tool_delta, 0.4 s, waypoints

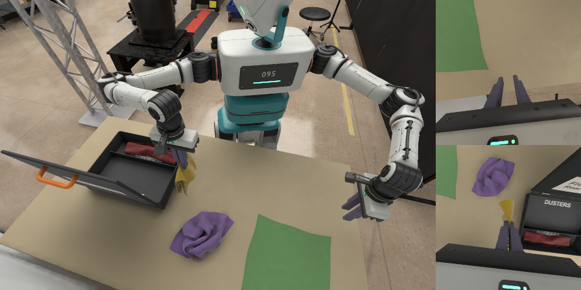R -130 561 350, 0 100 0, -96 0 27, 3. L 442 698 229, 0 100 0, 28 1 96, 28. Base. Camera 780, -2 79 61, 100 2 0

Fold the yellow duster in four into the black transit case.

R508571501499500500497 L500500500 B500500500
